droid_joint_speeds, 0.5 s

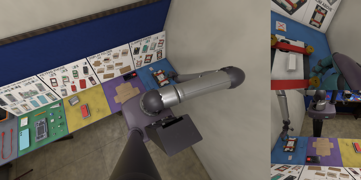R joints 98 77 30 104 -24 -17 -43, 296 -388 58, 3 -1 -100, 89 -46 3, 16, tips 15 32 124, 25 61 125, 6 66 126, -10 40 60, -21 40 54. Torso joints 875. Base. Camera -8 129 932, 33 -14 -93, -39 -92 0

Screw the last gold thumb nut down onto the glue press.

[-0.60, 0.02, 0.03, 0.07, 2.00, -1.07, 0.38, 0.99, 0.000, 0.000, 0.000, 0.000, -0.002, 0.000, 0.000, 0.000, 0.000, 0.000, 0.002, -0.002, -0.001, 0.002, -0.005, 0.001, 0.000, 0.000, 0.000]
